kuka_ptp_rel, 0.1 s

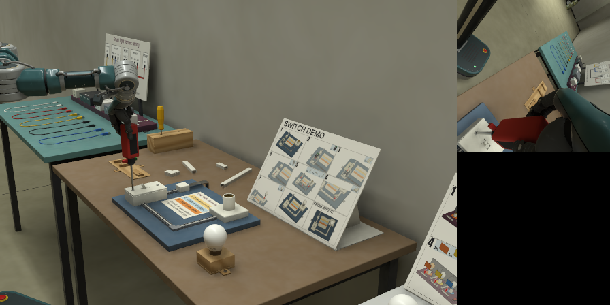R joints 94 131 -91 82 124 -95 -125, 118 -630 232, 29 -16 -95, 32 94 -6, 35, tips 26 17 124, 24 67 127, 5 67 126, -10 43 56, -22 42 50. Torso joints 777. Base. Camera -1171 -1686 688, 84 45 -31, 47 -88 -1

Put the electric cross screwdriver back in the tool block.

PTP_REL {A1 -0.01, A2 -0.71, A3 0.22, A4 2.99, A5 -0.31, A6 4.32, A7 5.73}
GRIP(19.3)
SET_base({forward 0.0, left -0.2, turn_left 0.05})
